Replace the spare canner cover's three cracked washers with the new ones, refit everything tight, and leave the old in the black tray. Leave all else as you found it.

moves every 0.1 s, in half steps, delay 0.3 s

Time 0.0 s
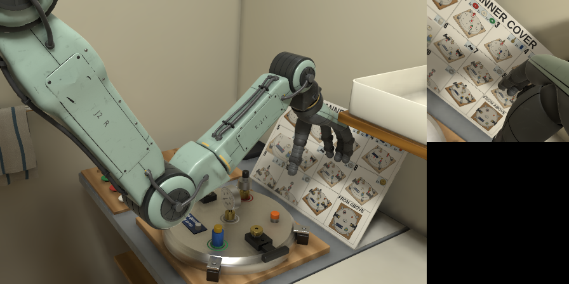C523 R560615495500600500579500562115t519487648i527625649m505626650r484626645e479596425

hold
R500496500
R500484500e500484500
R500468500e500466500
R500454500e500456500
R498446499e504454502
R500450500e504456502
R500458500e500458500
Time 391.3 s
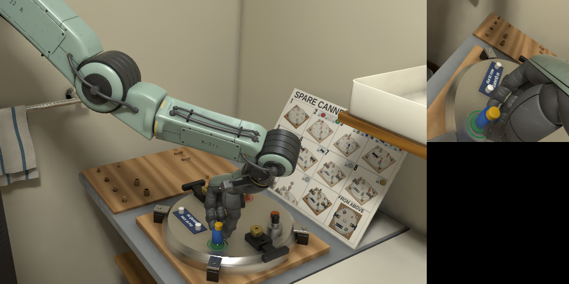C523 R508644471492600498452498588009t520538649i531575651m508557647r487552567e452562467

Ri498487496m500499499
hold
Rt503515496i497486496m500498500
R500502500500506500500t504516495i497485495m500498500
R501502498500514500500
R501502498500526500500t504516495
R500502496500540500500
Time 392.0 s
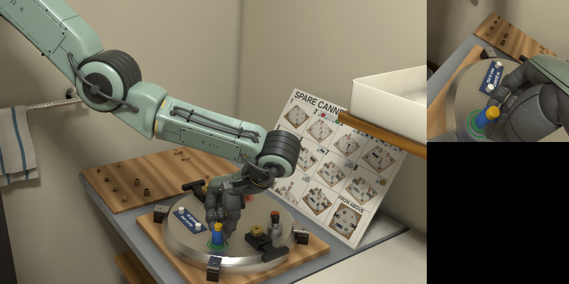C523 R508645471492600498453498588008t520539649i531576651m508556647r487552567e453562467

R501502494501556498500i497484494
R499502493501570498500
R498502492499576497500
R497502494499578497500
R497502494500582496500
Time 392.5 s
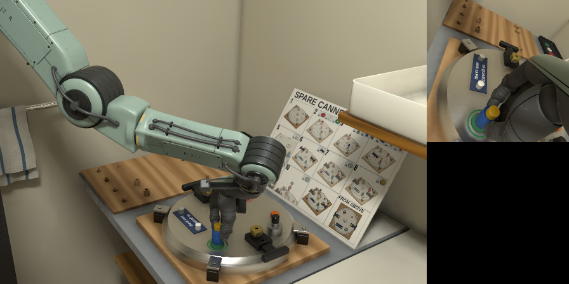C523 R509645470492600500488499599007t520540648i531576651m508555646r487552567e444569466

R495502493498586495500
R494500494497586496500
R493500496496584498500
R493502496496580498500
R492500498497572496500
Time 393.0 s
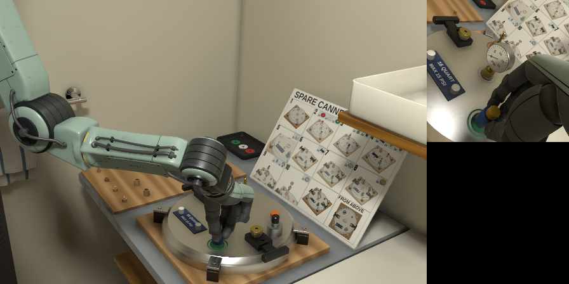C523 R508645469496600504554499584007t519540648i531576650m508555646r487552567e419584470

R492500498496566498500
R494500499496560498500
R495500502496558498500
R495500502496554500500
R495500502497552501500
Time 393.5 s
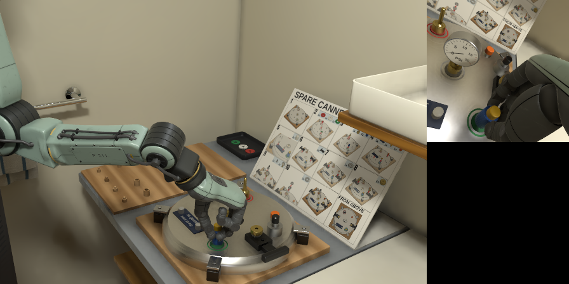C523 R506645468499600503597500523007t519540648i531576650m508555646r487552567e398591479

R495500502497552501500
R495500502497552501500
R495500502498554499500
R495500502500554500500
R496500503499556502500
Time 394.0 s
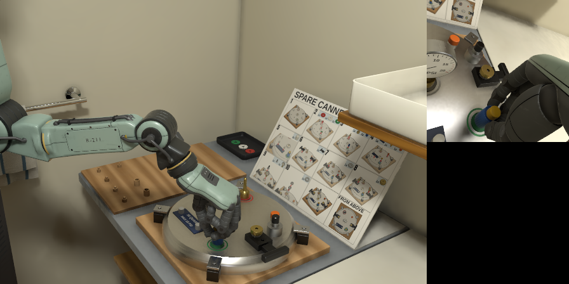C523 R505645468500600500596500472007t519540648i531576650m508555646r487552567e390592483

R496500503499558502500
R495500504500562500500
R497500505499566502500
R497500505499568502500
R497502505501574503500
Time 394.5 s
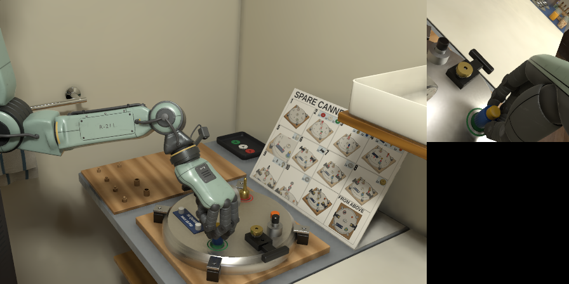C523 R504645469500600500568500427007t520540648i531576650m508555646r487552567e393592485

R499502506502576501500
R499500506500570500500
R499500506499560502500
R500500504501544503500
R499500502501526503500
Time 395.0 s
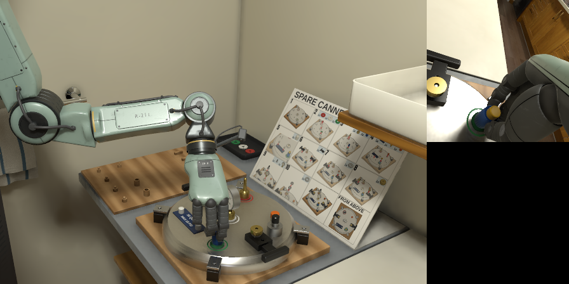C523 R503645470501600500507500400007t520540648i531576650m508555646r487552567e409589489

R499500502502512501500
hold
hold
R500500500500498500500t503510498i498489497
Rt501503499i500497499
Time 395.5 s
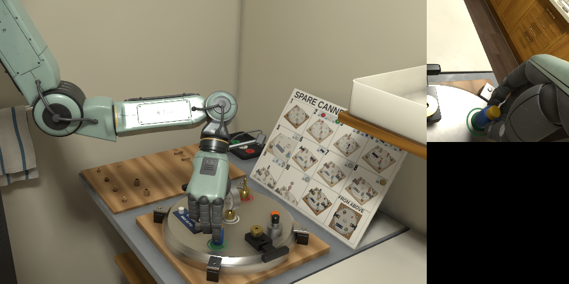C523 R503645471500600500477500403007t520540648i531576650m508555646r487552567e421585490

R500500500500494500500t500500499i500501500
R500502500500490500500t500500499m500501500
R500500500500480500500t500499500i500501500m500502500
R503500499500466500500
R503502499501448498500t500497500i500503499m500504500
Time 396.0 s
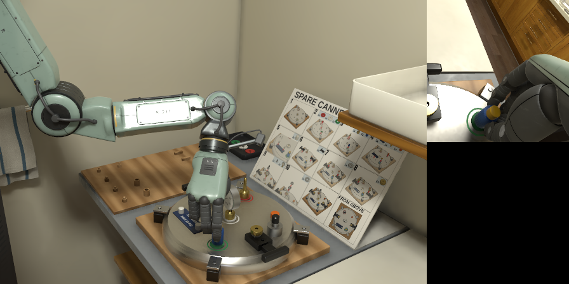C523 R503645471500600500480500402009t520538648i531578650m508555646r487552567e421585490

R503500499501434498500t500494500i499506499m501514502r500498504
R503500499501426498500t500492500i499508499m501524503r500499506
R504500497501422498500t500495501m500530504r500499506
R505500498499426497500i500501500m499526502r500499506
R503502499498432499500t500501500i500497500m500508501r500498505
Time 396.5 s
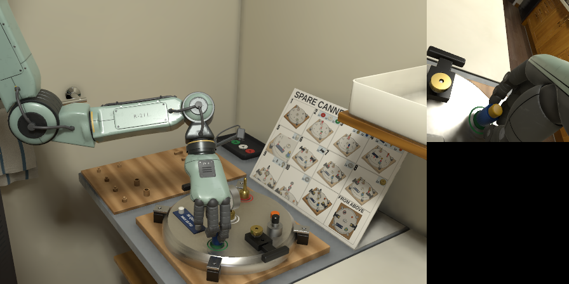C523 R504645471499600500525501403020t519533648i531584650m508563646r487551570e409589489

R500502500500436500500i500496501m500495501r500498505
R498502499501440498500t500501500i500496501m500491501
R499502497501444498500i500497500m500494500
R501502498500446500500i500497500
R503502499500448500500
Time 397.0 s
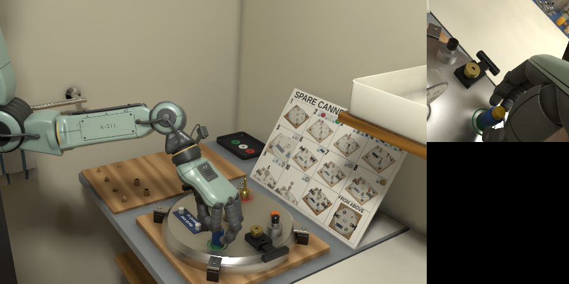C523 R505645470499600500580500440035t519531648i530584650m508585650r487548579e393592485

R502502501501448498500
R500500500502446501500
R501500498502446501500
R502500496500446500500
R501502498500444500500
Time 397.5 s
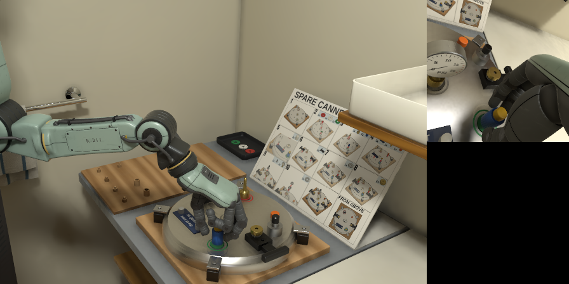C523 R505646470500600500599500487031t519531649i530581650m508581650r487548580e389592484

R503502499500442500500
R503500499500440500500
R503500499500434500500
R503500499501428503500
R501500498501424503500
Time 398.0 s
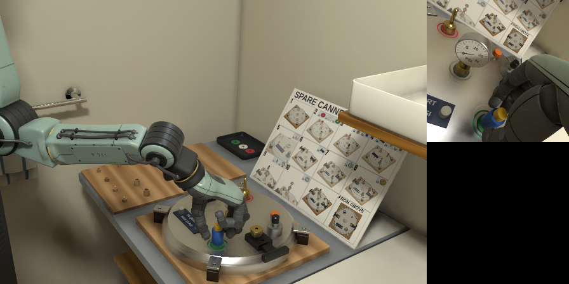C523 R506646470500600500592500540031t519531649i530581650m508581650r487548580e396591480

R500500500500418500500
R500502500499414502500
R500500500499410502500
R500498500501410503500
R500500500499410502500
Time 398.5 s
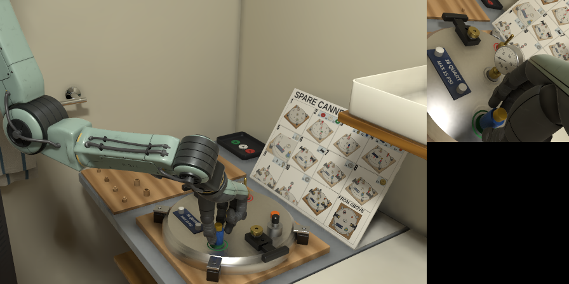C523 R506646470501600500543500590031t519531649i530581650m508581650r487548580e415586472

R501500503499410502500
R499498502498414504500
R499498502498426504500
R499498502497438501500
R497498501497454501500
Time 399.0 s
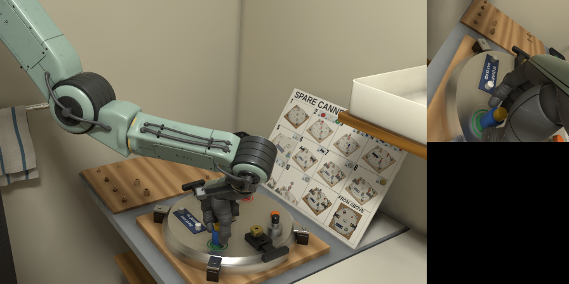C523 R506646470501600501460500592031t519531649i530581650m508581650r487548580e440573467

R497500501497472501500
R499500502499486502500
hold
hold
hold
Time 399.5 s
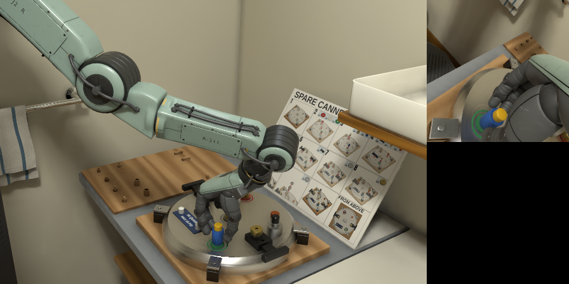C523 R506646470500600500424500565031t519531649i530581650m508581650r487548580e452563470

Rt500502500i500497500m500498500
Rt500505500i500494500m500495500
R500500500500502500500t500505500i500493500
Rt500505500i500493500m500495500
R500500500500502500500t500499500m500495500
Rt500499500i500499499m500495500
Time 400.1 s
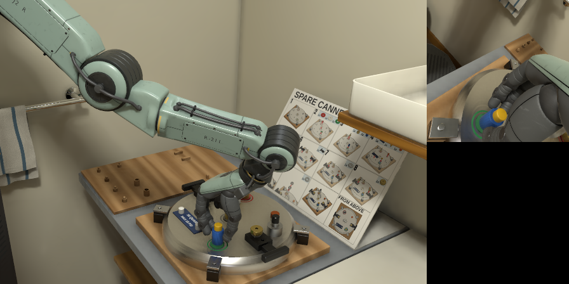C523 R506646470500600500424500565026t519533649i530578650m508579650r487548580e453562470

R498500499500506500500m500495500
R501500498500510500500m500498500
R501500498500520500500t501508499i499494499m500498499r500500499
R501500498500534500500t501513497i499491498m500496497r500500496
R501500498500550500500t502516495i499489497m500493496
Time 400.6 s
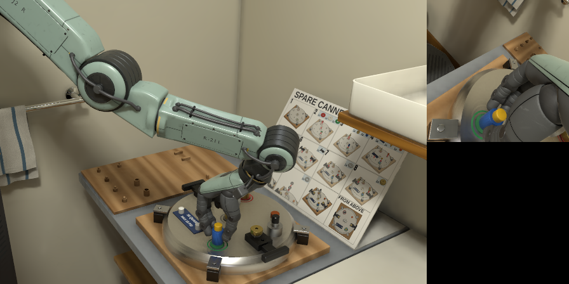C523 R506646471500600500426500567020t519534649i531574650m508572650r487548580e452563470

R499500497498564499500t503517495i498489497m499492497r500500496
R498500499499576497500t503517495m499492497r500500497
R498500499501586498500r500500497
R498500499501590498500i498489496m500493497r500501497
R498500499501590498500t504517495r500501497
